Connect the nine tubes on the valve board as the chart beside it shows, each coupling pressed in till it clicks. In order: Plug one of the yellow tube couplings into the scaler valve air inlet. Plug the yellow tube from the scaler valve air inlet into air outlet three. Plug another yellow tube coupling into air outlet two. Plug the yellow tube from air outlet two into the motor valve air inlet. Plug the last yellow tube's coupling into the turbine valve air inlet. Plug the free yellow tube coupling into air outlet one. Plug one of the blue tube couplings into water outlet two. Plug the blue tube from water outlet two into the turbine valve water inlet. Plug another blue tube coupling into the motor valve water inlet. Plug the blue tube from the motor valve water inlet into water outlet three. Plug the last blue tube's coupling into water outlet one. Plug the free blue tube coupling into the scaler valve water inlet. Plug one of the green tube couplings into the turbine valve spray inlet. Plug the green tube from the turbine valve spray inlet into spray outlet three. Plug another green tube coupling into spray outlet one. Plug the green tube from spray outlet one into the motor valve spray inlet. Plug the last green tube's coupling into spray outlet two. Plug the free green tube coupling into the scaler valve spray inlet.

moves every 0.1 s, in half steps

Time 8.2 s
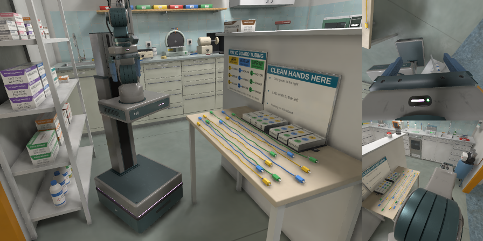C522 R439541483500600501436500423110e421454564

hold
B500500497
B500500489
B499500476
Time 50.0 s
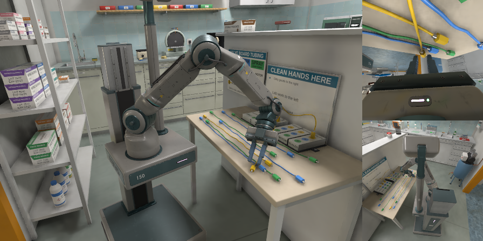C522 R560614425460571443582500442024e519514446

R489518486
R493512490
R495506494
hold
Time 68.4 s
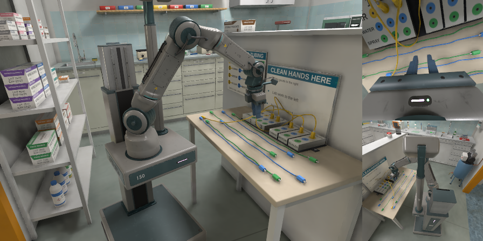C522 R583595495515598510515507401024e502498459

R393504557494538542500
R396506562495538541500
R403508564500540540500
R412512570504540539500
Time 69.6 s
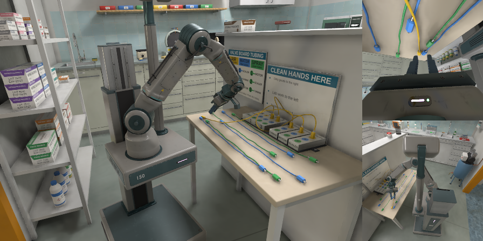C522 R534605544455575548430503429024e511504469

R469524555519532526500
R479522538516524518500
R489518523511516512500
R497512510506510505500
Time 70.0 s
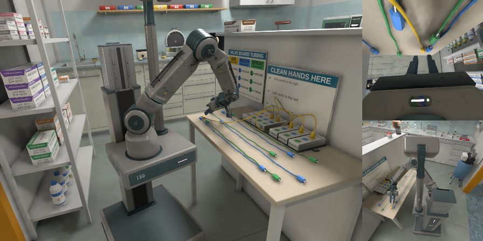C522 R530609551455565561420500440024e517510466

hold
hold
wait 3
R499510506
R496520511
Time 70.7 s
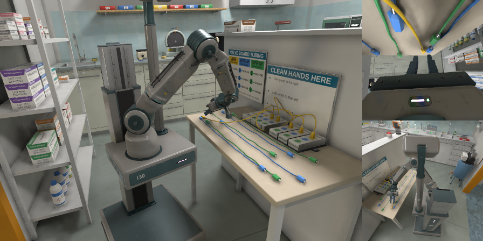C522 R530610552455564562419500442024e518511466

R495524514
R494524512
R493522510
R493520508
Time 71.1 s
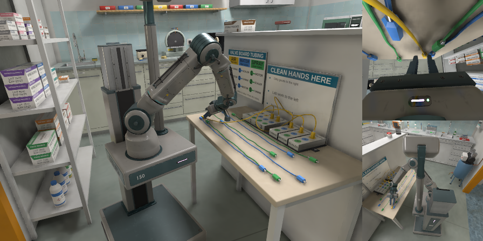C522 R529615554455564562419500442024e521514467

R495512506
R498508504
hold
hold
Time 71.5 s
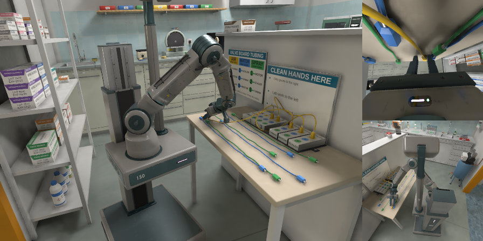C522 R528617555455564562419500442024e522515468

R500500500500498500483
hold
hold
hold
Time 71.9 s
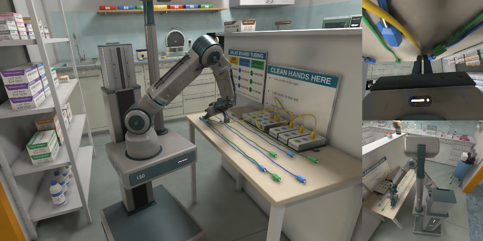C522 R528617555455564562419500441005e522515468

hold
hold
R504500502
R509500506
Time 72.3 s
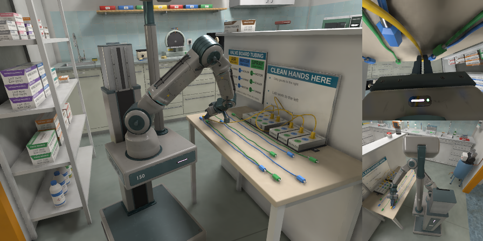C522 R529617556455564562419500441006e522515468

R512498509
R512498509
R510498507
R508500504501502502520
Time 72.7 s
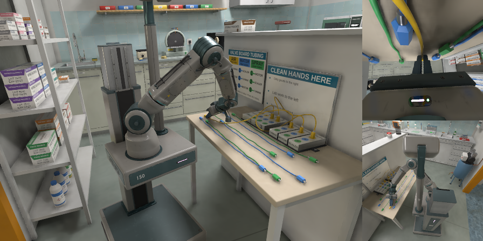C522 R531617557455564562419500441004e523516470

hold
R501500502500500500500
hold
hold
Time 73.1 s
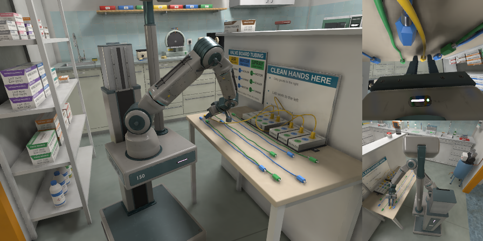C522 R532617558455564562419500441024e524517470

hold
hold
hold
hold
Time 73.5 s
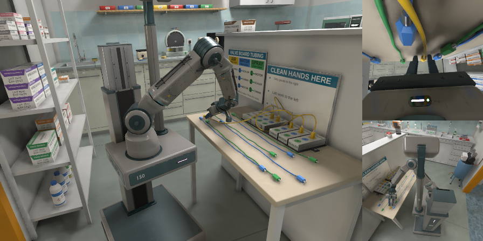C522 R532617558455564562419500441024e524517470

hold
hold
hold
R499500498500502500500
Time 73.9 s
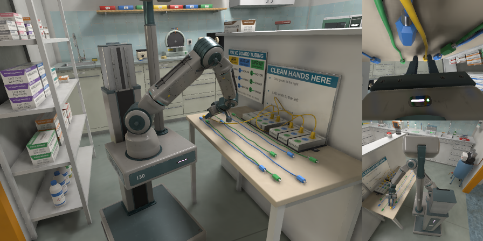C522 R532617558455564562419500441024e524517470

R497498500500508500500
R493496500500516500500
R488496504500520500500
R488498507500520500500
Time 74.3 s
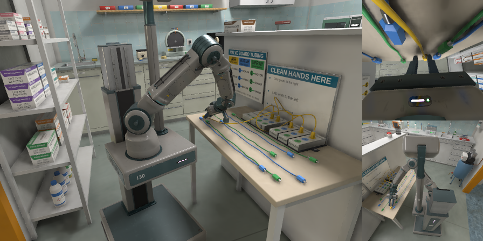C522 R530617558461564566414500449024e522515467

R488500511499512498500
R491500514499506498500
R491500514
R496502508
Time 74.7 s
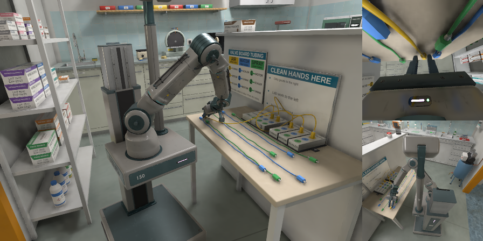C522 R528617561466565568411500455024e521514468

R498500504
hold
hold
R500500500500500500476
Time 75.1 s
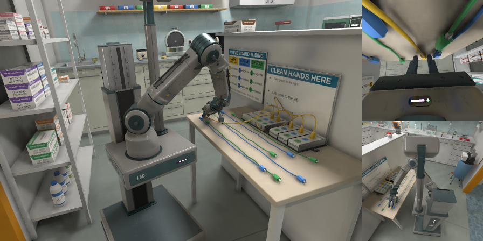C522 R528617561466565568411500455024e521514468

hold
hold
hold
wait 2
R502484496495496496500
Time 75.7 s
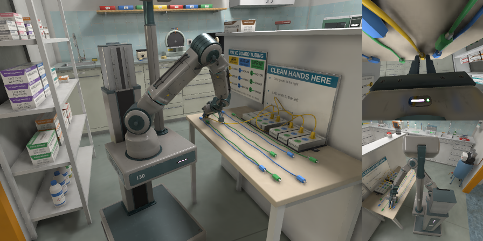C522 R528617561466565568411500455016e521514468

R505468494488490491500
R513458490479484485500
R526460485473480480500
R542466479469474475500
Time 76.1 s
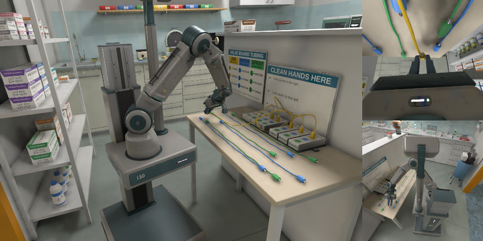C522 R531610559466576555416502446016e511505475

R554472472467472469500
R563476468465472466500
R568476467465470466500
R572478469465470466500
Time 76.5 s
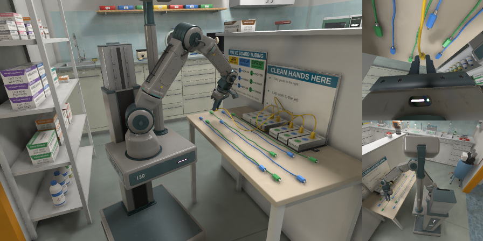C522 R544604553477593529430505428016e504502484

R573480468464470465500
R577482470467470462500
R586486471472470459500
R593492474475470456500
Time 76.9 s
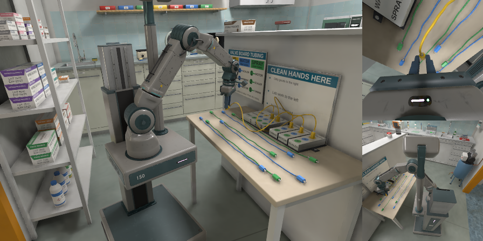C522 R561600547500600504449503414016e502502491

R597494476479470455500
R601496478481470454500
R602496479481470454500
R600498483484472455500
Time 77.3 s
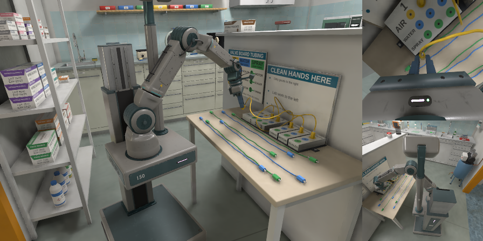C522 R582599542532595493469503405016e502504496

R598502485486474458500
R592508486489476466500
R586512491491480472500
R574516492495484476500
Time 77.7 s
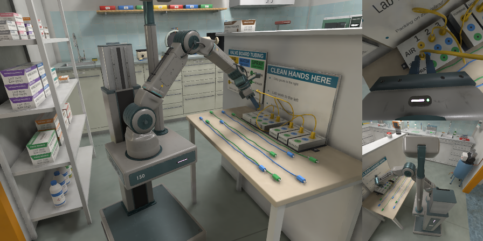C522 R601599539556583493486501401016e505508500

R559518496497488482500
R542514496499492488500
R526510498
R513504498500498497500
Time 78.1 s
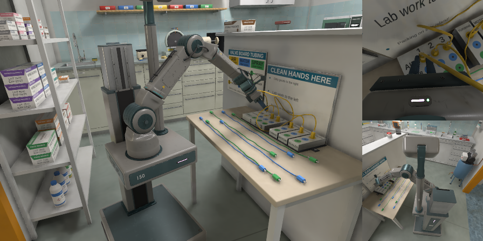C522 R611602539563577495492500400016e508512502

R504502499
hold
hold
hold
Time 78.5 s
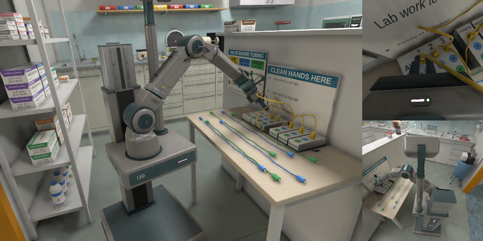C522 R612602538564577496493501400016e509512502

R498510501502500496500
R497520502504500492500
R495524504502500493500
R497520500
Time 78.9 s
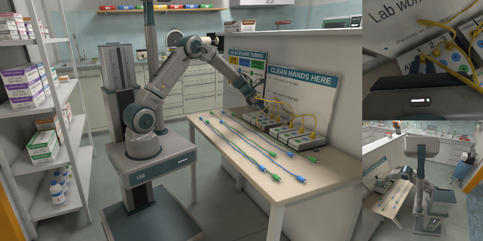C522 R611606539567574497493503400016e507513506

R499520498
R498524501
R498530501
R498534501
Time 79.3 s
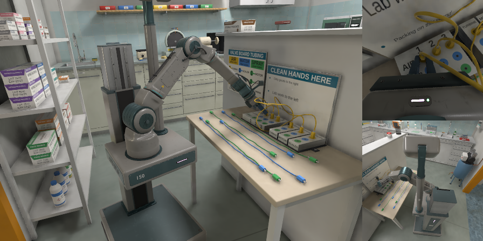C522 R611608539568573497493503400016e507515509

R500534500
R500522500
R498512501
R498502501
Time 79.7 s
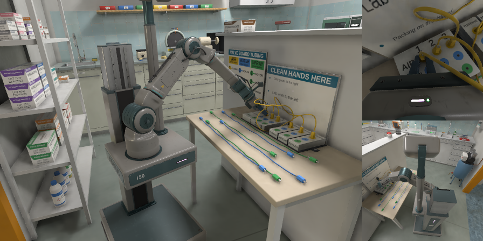C522 R611609539568573497493503400016e506515510

R498498501
hold
hold
hold
hold
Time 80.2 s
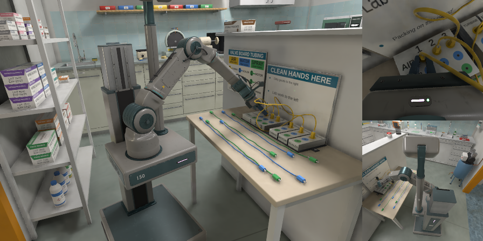C522 R611609539567574497493502400016e507515508

R500498500500500500510
R500498500500500500508
hold
hold
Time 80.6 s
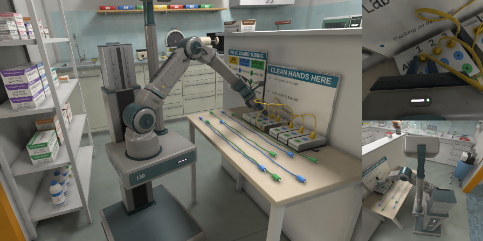C522 R611609539567574497493502400024e507515508

R490490500
R473472500500502503500
R451454501499506508500
R433446500500510513500
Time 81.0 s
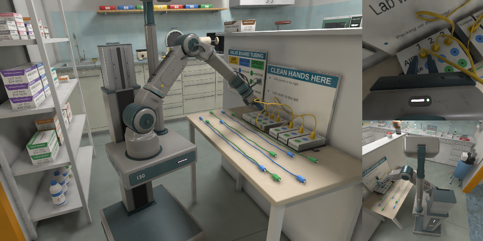C522 R606604539565576495491502400024e504510506

R419450498501514522500
R406460495507522532500
R403474487511528539500
R403490480515530544500
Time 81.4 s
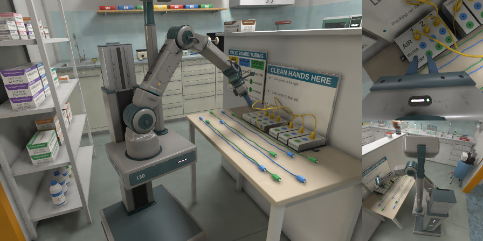C522 R587595538548587491476503403024e497501497

R405502476519532546500
R407506472522534546500
R410506472522534546500
R411506471522532546500
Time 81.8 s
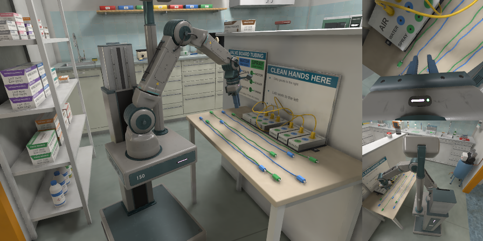C522 R568595532516599497452505412024e495497488

R419508475525532544500
R430510480528534541500
R449516488531534539500
R469520495535532537500
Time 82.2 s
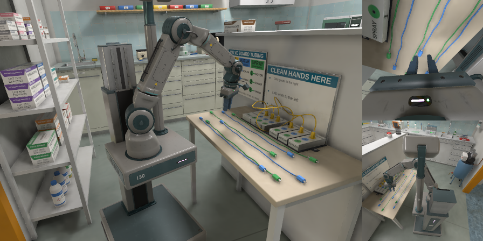C522 R554597528491599513434503425024e495495479

R484524499538532534500
R497526502540534530500
R502528503539534529500
R505528504540532527500
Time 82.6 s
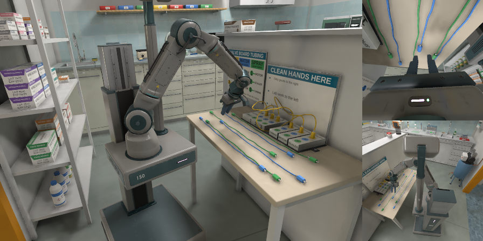C522 R551603529474585546416504446024e504499470

R505528504538530524500
R505528504532526519500
R502524503524518515500
R502520503517512510500
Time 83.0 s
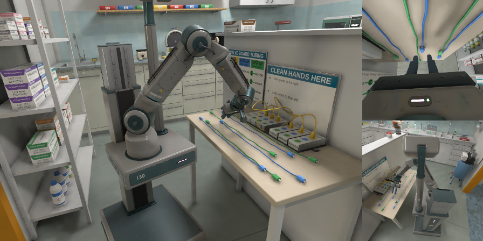C522 R552608530473568568407501463024e513506462

R500512500
R500504500503502500500
hold
hold
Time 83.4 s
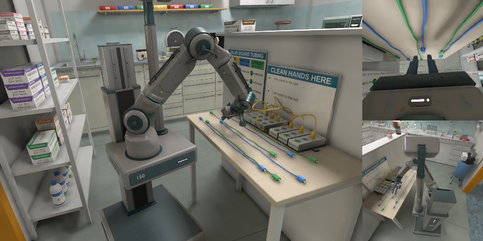C522 R552610530474565572406500466024e514507460

hold
hold
R496510508
R490520517501502502500
R488526524
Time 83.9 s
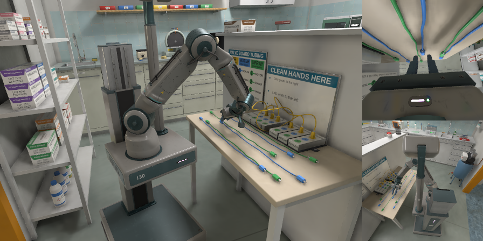C522 R551613532474564572406500467024e516509460

R489524526
R491522524
R493518520
R495510514
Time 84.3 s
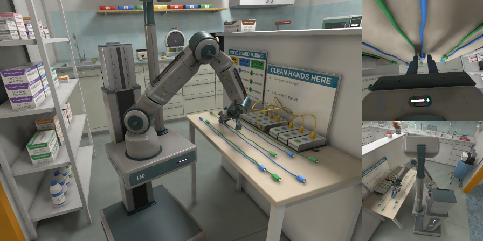C522 R550617537474564572406500467024e519511462

R498506507
hold
hold
R498502501500500500476
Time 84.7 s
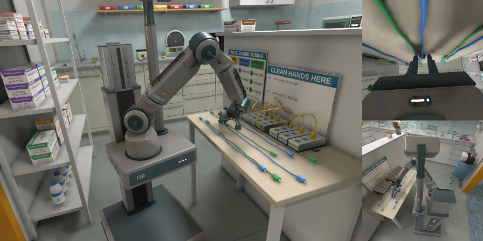C522 R549617537474564572406500467024e519512462

hold
hold
hold
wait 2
R499486498493494498500
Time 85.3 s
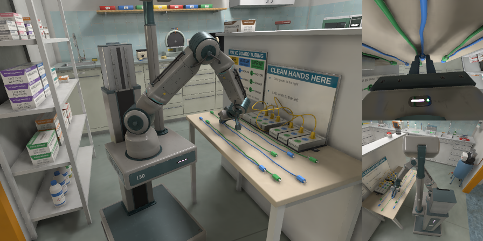C522 R549617537475564572406500467016e519512462

R499470496486488495500
R504460495478484491500
R510462490474480485500
R519466488470476480500
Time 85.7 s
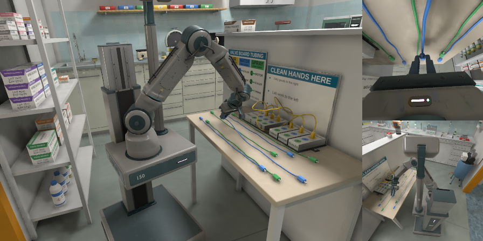C522 R551609536472577557411502454016e512505468

R524470485468472477500
R530476483465470473500
R531478482465470473500
R533480481465470473500
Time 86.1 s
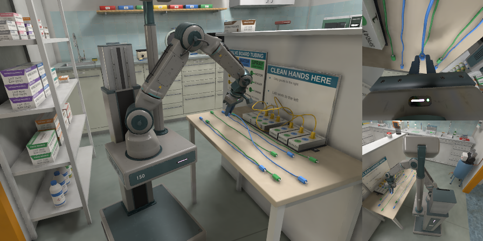C522 R557604532479593531424504435016e506502477

R534480482464468472500
R535480484466468471500
R541482485469470468500
R546486485472470466500
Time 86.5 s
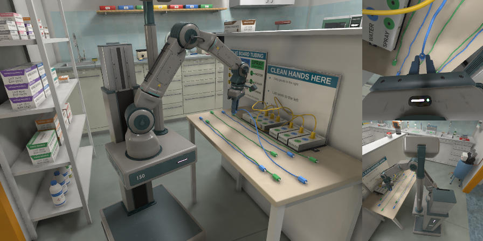C522 R566600529496600505441502419016e502500484

R550490487475470463500
R556494491479470461500
R558496492482470459500
R560496493483468458500
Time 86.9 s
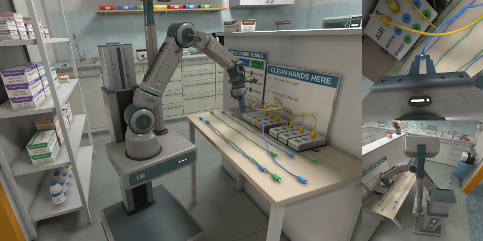C522 R578599527525597493461503408016e499500489

R558494494483468460500
R559498496484470462500
R562502496487474465500
R565508497490478470500
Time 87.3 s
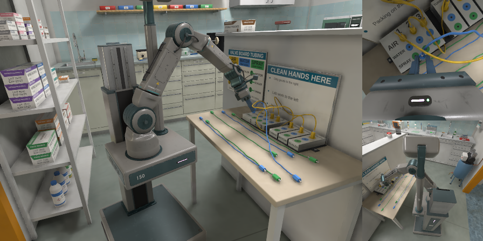C522 R589599526548587491480501402016e497500494

R566512496494482475500
R562516496496486481500
R554516495499490486500
R539512496500492490500
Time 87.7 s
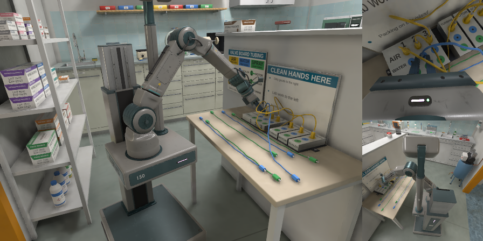C522 R603602525562578494491500400016e501504499

R525508497500494493500
R512502499
R503502500
hold
hold
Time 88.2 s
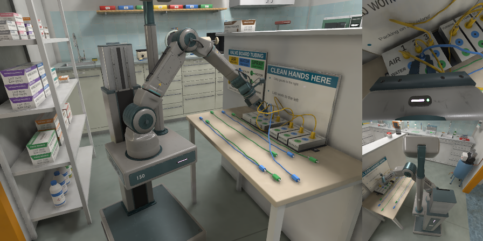C522 R606602525564577495493500400016e502506500

hold
R500508497497500500500
R499516496
R499520498499500498500
R499520498
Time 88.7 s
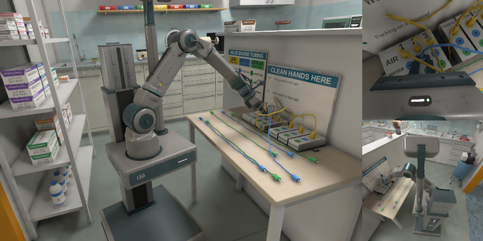C522 R606605525564576494493498400016e502507502

R500522500
R500524500
R500530500
R500534500
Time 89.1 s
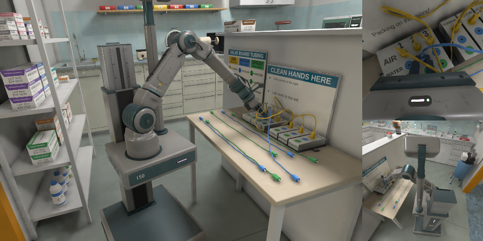C522 R605608525566575495493499400016e502509506

R500532500
R499522498
R499512498
R499500498
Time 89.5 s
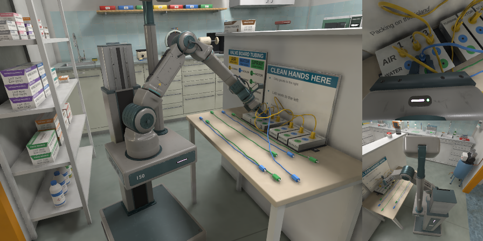C522 R606609525566575495493499400016e502510507

R499498498
hold
hold
hold
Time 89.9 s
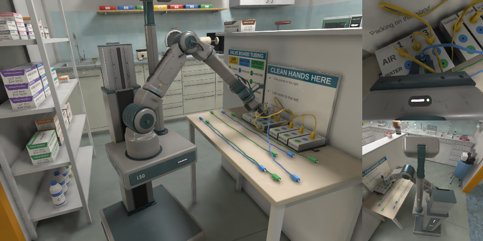C522 R606609525565576495493499400016e503509505

R499498498498502501510
R499498498498502501508
R500498500500500500500
hold
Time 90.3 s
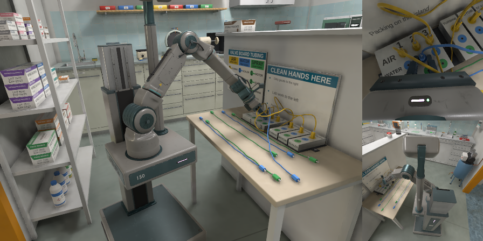C522 R606609524565576494493498400024e503509505

R491490502
R475472503501498502500
R456450505502496503500
R441436504502494506500
